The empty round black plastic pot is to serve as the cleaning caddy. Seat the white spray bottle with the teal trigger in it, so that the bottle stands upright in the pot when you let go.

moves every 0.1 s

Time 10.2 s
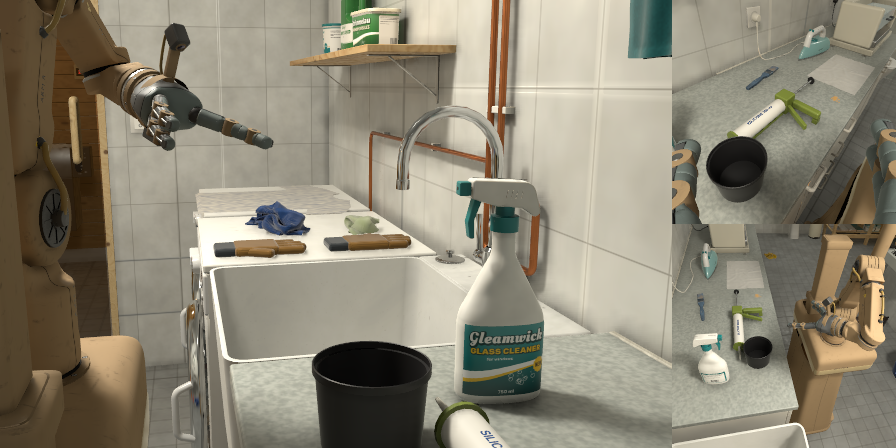C511 R470515434569531435435488425106t500437622i510562623m490562623e428476423

R501500501
R501498501
R501492501e500491500
R501484501e500482501
R501477501e500478500
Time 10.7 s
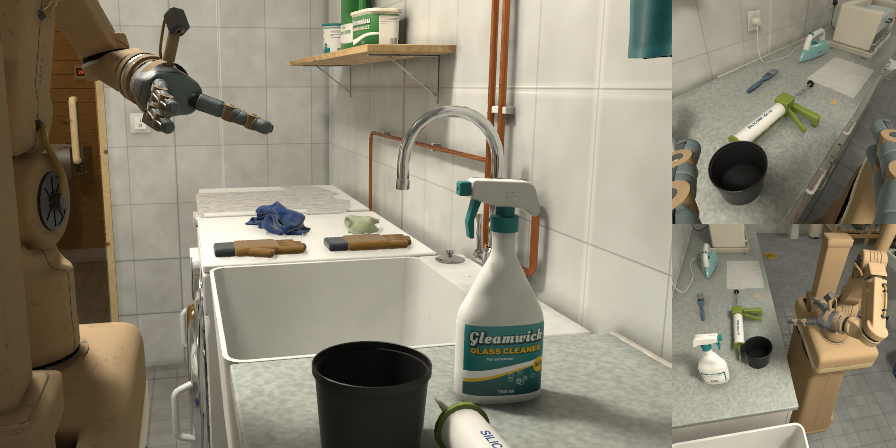C511 R470509434569531435435488425106t500437622i510562623m490562623e428472423

R501473501e500478498
R500476501e500479499
R500480501e500480500
R501480501e500480500
R501480501e500480500
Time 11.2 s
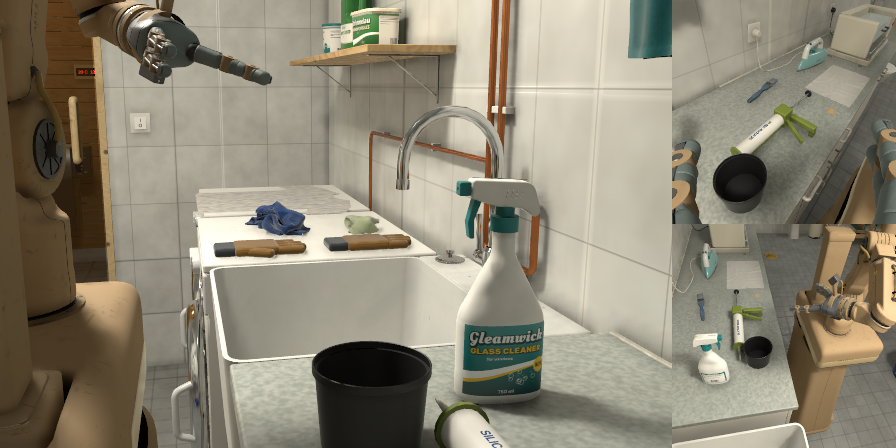C511 R470496434569531435435488425106t500437622i510562623m490562623e428460422

R501483501e500480502
R501490502e500483503
hold
R501500501
hold
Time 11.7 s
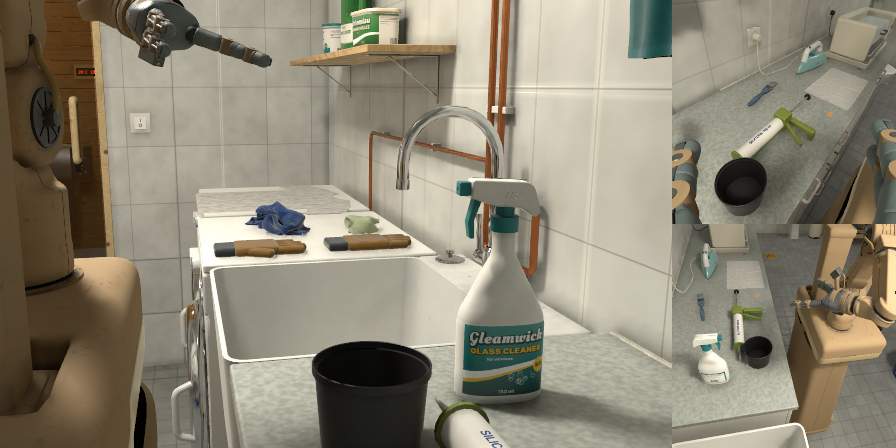C511 R470493434569531435435488425106t500437622i510562623m490562623e428453423

hold
hold
R514503505502496504500t500504500i500496500m500496500
R528506508504492508500t500510500i500490500m500490500
R537507509505490510500t500512500i500488500m500488500
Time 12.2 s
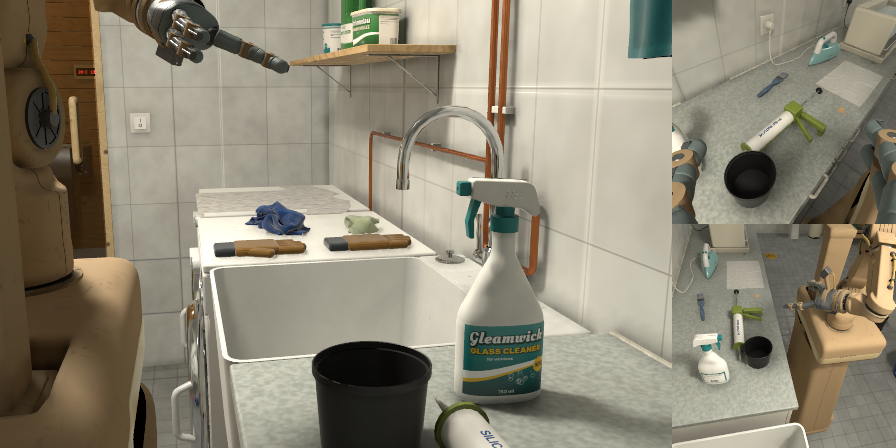C511 R478495436571539441442486420099t500443623i510556624m490556624e429453422

R541508510506488510500t500510499i500489499m500489499
R543509511506487511500t500508499i500490499m500490499
R543510511506487512500t500506500i500489500m500489500
R544510511507486511500t500506500i500488500m500488500
R544509512507486511500t500506500i500488500m500488500
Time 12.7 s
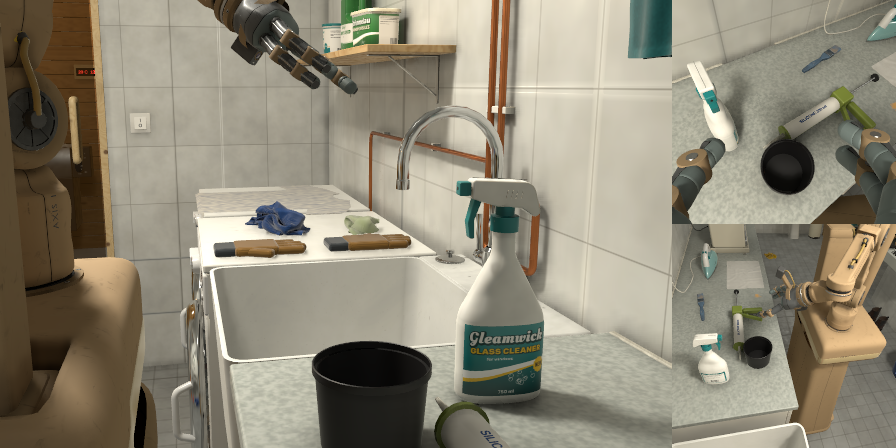C511 R500500441572558461463485408074t500453622i510541623m490541623e434453419

R544509512507487511500t500507500i500495500m500495500
R544509511507487511500t500508500i500495500m500495500
R544509511506486511500t500508500
R544509511506486511500t500501500i500496500m500496500
R545509511507487511500t500512499i500486498m500486498
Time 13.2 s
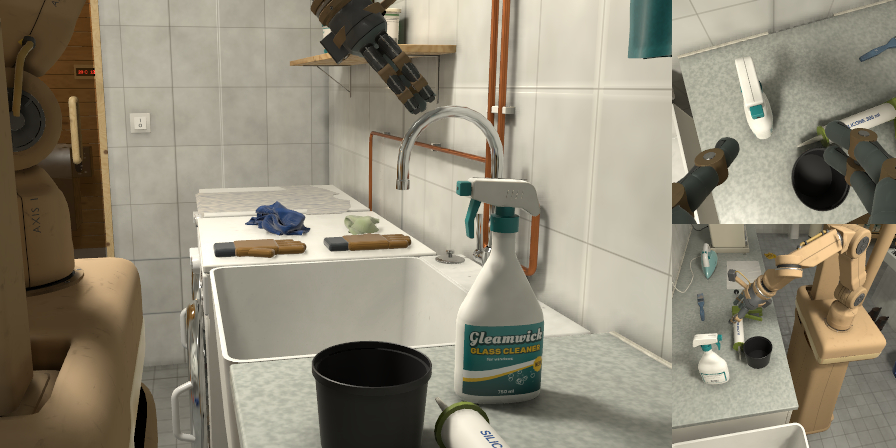C511 R526506448561578488491492401056t500462622i510533623m490533623e447457423

R544509511507487510500t500501500i500499500m500499500
R540512510506487510500t500505500i500498500m500498500
R534516509506488510500t500499500i500506501m500506501
R523519507505490508500
R513519504504492506500
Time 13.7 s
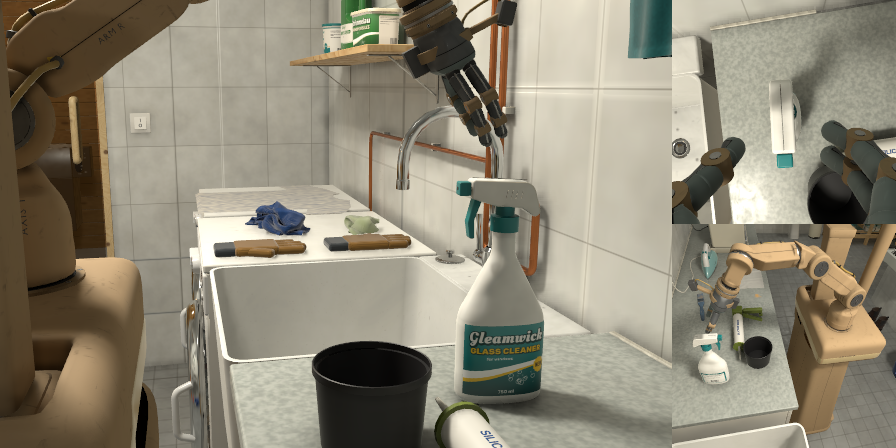C511 R543515452546589508512503401050t500467622i510531623m490531623e468473426

R505512502503495503500
hold
hold
hold
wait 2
R500500502
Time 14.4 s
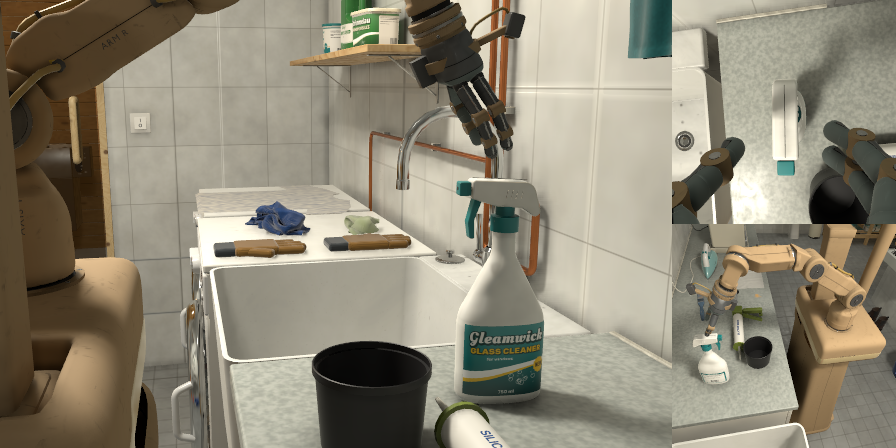C511 R544517452544589511515505401051t500467622i510532623m490532623e471476426

hold
hold
hold
R503508502t500502500i500498500m500498500
R507516503499501500500t500509499i500493499m500493499
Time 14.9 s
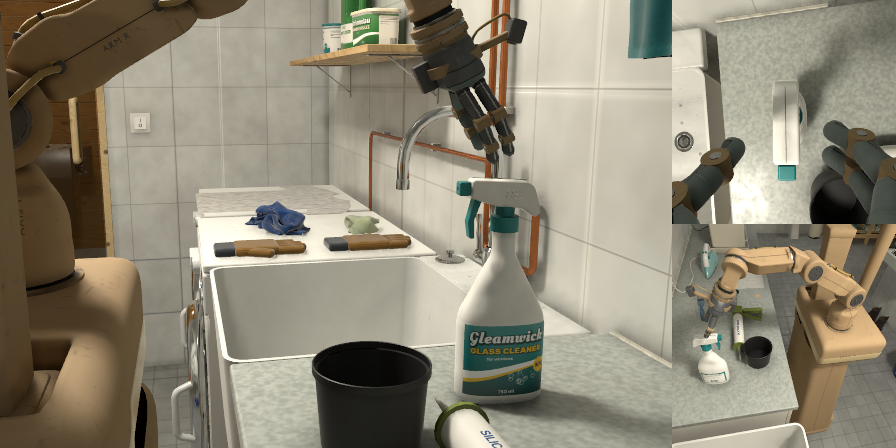C511 R545519453544589511515505401050t500467622i510532623m490532623e471477426

R509520503t500502500i500498500m500498500
R509521503t500510499i500492499m500492499
R507519503t500498500i500501500m500501500
R506517502
R504514502
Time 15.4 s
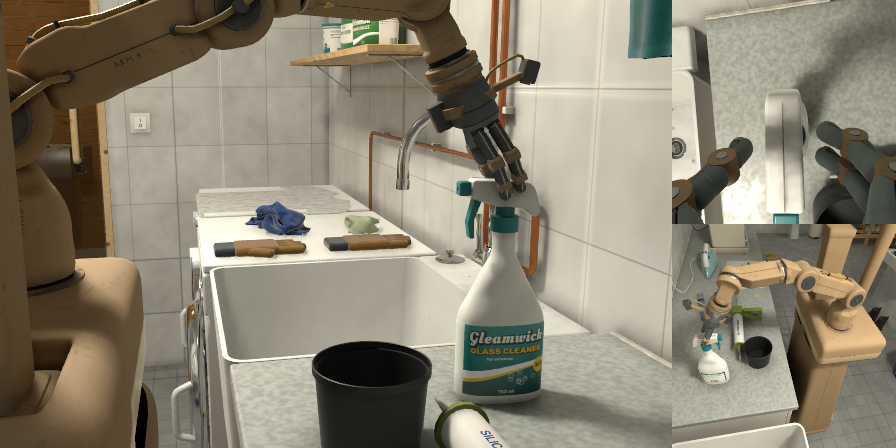C511 R549530453544589510514504401042t500471622i510528623m490528623e475484427

R503511502
hold
R500501501
hold
Rt500504500i500495500m500495500
hold
Rt500504500
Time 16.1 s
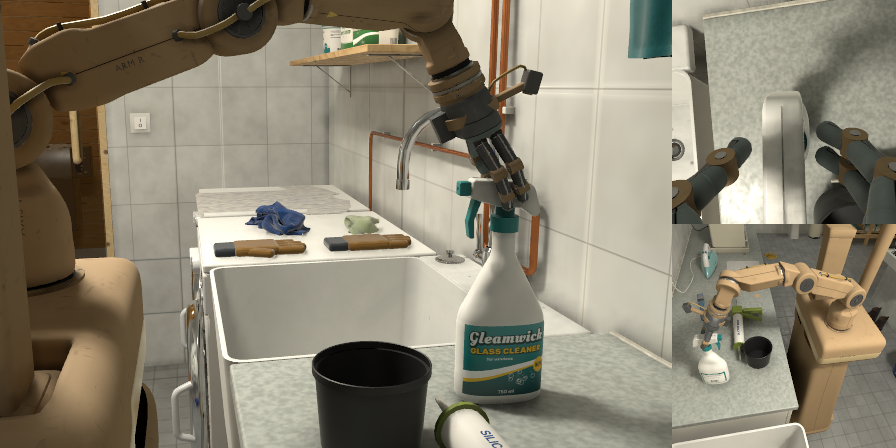C511 R550532454544589510514504401040t500472622i510526623m490526623e476486428

Rt500504500i500495500m500495500
Rt500504500i500495500m500495500
Rt500504500
Rt500504500i500495500m500495500
Rt500504500i500496500m500496500
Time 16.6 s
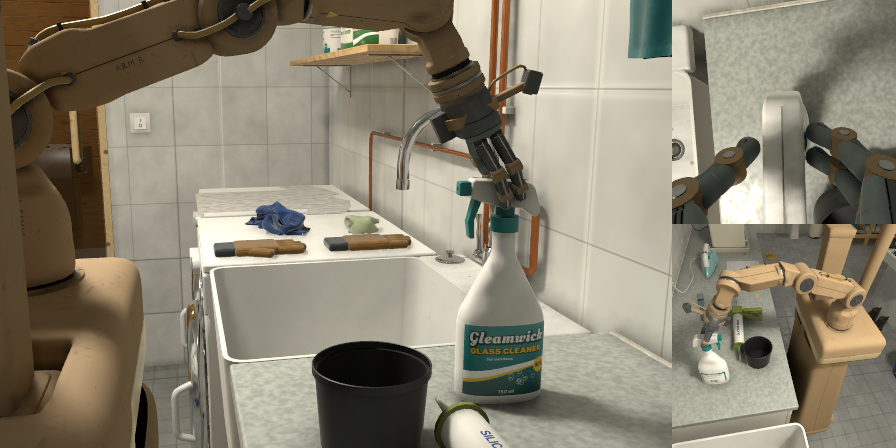C511 R550532454544589510514504401028t500478622i510520623m490520623e476486428

Rt500504500i500496500m500496500
Rt500504500i500496500m500496500
Rt500504500i500495500m500495500
Rt500499500i500499500m500499500
Rt500512496i500490497m500490497
Rt500525487i500481491m500481491
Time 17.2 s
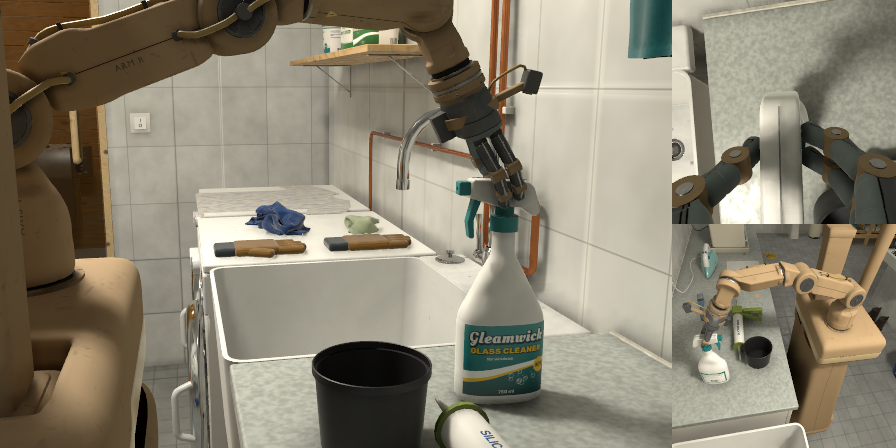C511 R550532454544589510514504401020t500482622i510516623m490516623e476486428

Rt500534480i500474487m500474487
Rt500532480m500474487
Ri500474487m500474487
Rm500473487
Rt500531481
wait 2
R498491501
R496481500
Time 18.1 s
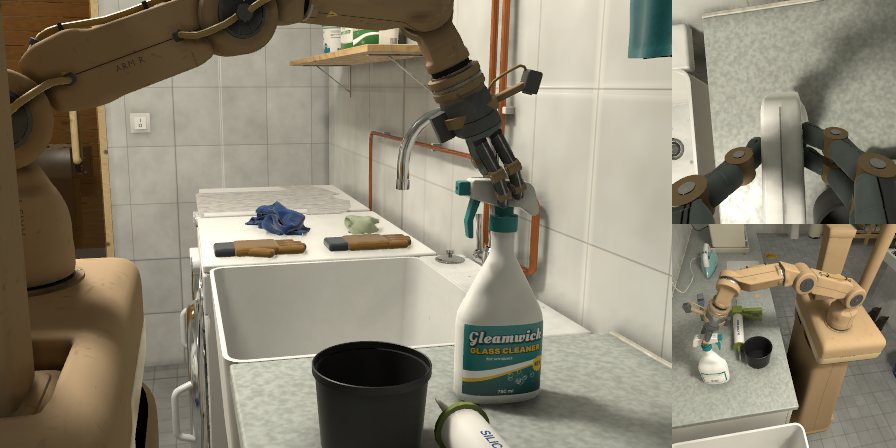C511 R550531454544589510514504401018t500484621i510515623m490516623e476486428

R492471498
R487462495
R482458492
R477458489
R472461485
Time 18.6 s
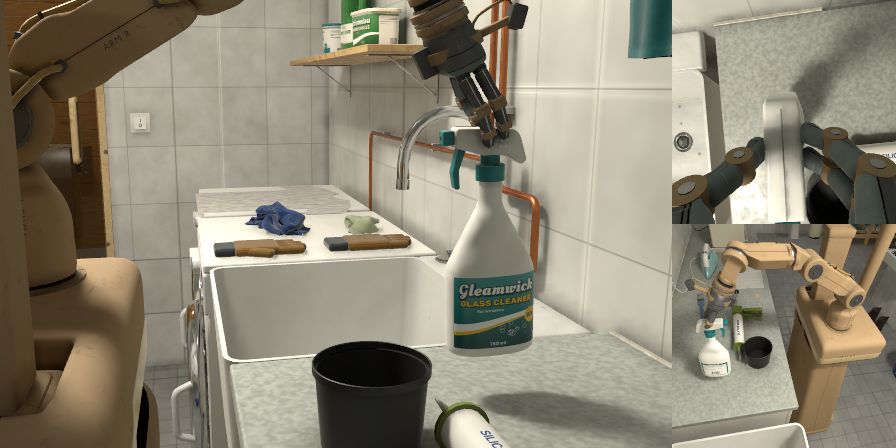C511 R543512450544589510514504401018t500484621i510515623m490516623e470474425

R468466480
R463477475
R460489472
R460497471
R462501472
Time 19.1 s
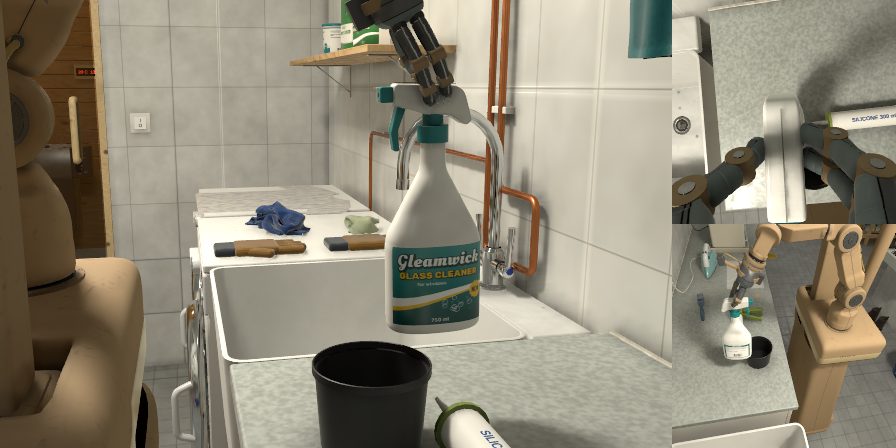C511 R524503436545589510514504401018t500484621i510515623m490516623e448455414

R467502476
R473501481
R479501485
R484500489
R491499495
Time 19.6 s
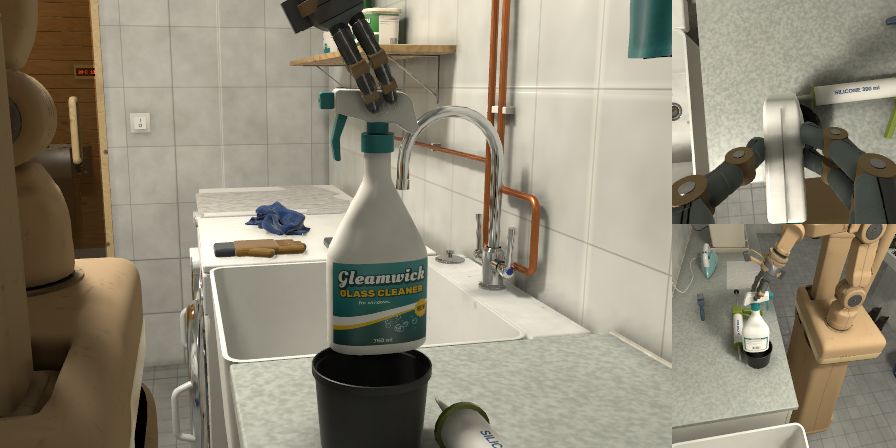C511 R510504426544589510514504401017t500484621i510515623m490516623e433452409

R497499499500501500500
hold
hold
R500502501498500500500
R500506501497500500500
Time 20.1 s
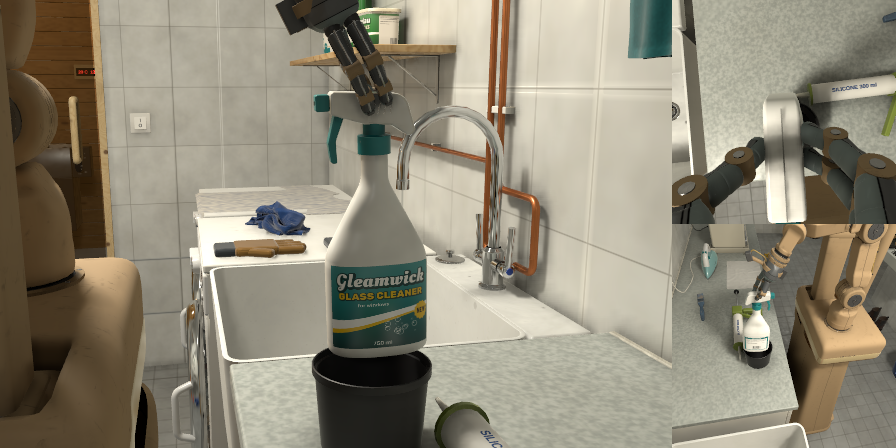C511 R510505425544589509514503401017t500484621i510515623m490516623e433451408

R499510501497500500500
R499512501
R499514501
R499515501
R499515502
